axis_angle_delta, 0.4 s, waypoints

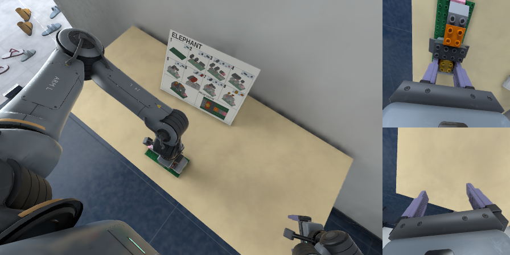R 329 -330 111, 0 0 -100, 84 54 0, 94. L 280 180 104, 0 0 -100, 100 5 0, 39. Base. Camera 205 34 837, 29 22 -93, 60 -80 0

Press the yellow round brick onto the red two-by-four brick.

right position: 0.0 0.0 0.0
left position: 0.0 0.4 2.5
base: 0.0 0.0 0.0
